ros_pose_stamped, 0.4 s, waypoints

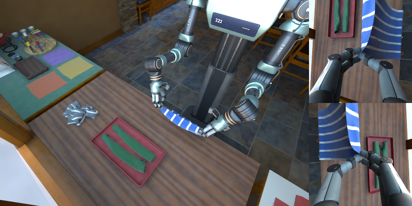R 542 -128 1032, 28 43 -86, 95 0 31, 0, tips 0 -8 144, 12 6 145, -12 9 146. L 543 134 1032, 27 -44 -85, -95 0 -30, 0, tips 0 4 142, 12 -6 144, -12 -6 145. Base. Camera 979 168 1724, -49 -38 -78, -61 79 0
right_pose: {position: {x: 0.5417, y: -0.1281, z: 1.0322}, orientation: {x: -0.658, y: -0.704, z: -0.264, w: 0.048}}
right_gripper: {position: 0.0000}
right_thumb: {thumb_x: 0.0000, thumb_y: -0.0082, thumb_z: 0.1442}
right_index: {index_x: 0.0115, index_y: 0.0064, index_z: 0.1453}
right_middle: {middle_x: -0.0115, middle_y: 0.0087, middle_z: 0.1459}
left_pose: {position: {x: 0.5426, y: 0.1336, z: 1.0323}, orientation: {x: 0.655, y: -0.706, z: 0.265, w: 0.053}}
left_gripper: {position: 0.0000}
left_thumb: {thumb_x: 0.0000, thumb_y: 0.0039, thumb_z: 0.1420}
left_index: {index_x: 0.0115, index_y: -0.0059, index_z: 0.1444}
left_middle: {middle_x: -0.0115, middle_y: -0.0060, middle_z: 0.1447}
base: {forward: 0.0000, left: 0.0000, turn_left: 0.000}

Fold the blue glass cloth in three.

right_pose: {position: {x: 0.5598, y: -0.1283, z: 1.0161}, orientation: {x: -0.655, y: -0.705, z: -0.270, w: 0.038}}
right_gripper: {position: 0.0006}
right_thumb: {thumb_x: 0.0000, thumb_y: 0.0095, thumb_z: 0.1343}
right_index: {index_x: 0.0115, index_y: -0.0065, index_z: 0.1394}
right_middle: {middle_x: -0.0115, middle_y: -0.0064, middle_z: 0.1389}
left_pose: {position: {x: 0.5612, y: 0.1337, z: 1.0161}, orientation: {x: 0.652, y: -0.707, z: 0.269, w: 0.041}}
left_thumb: {thumb_x: 0.0000, thumb_y: -0.0087, thumb_z: 0.1351}
left_index: {index_x: 0.0115, index_y: 0.0050, index_z: 0.1393}
left_middle: {middle_x: -0.0115, middle_y: 0.0055, middle_z: 0.1395}
base: {forward: -0.0001, left: 0.0000, turn_left: 0.000}
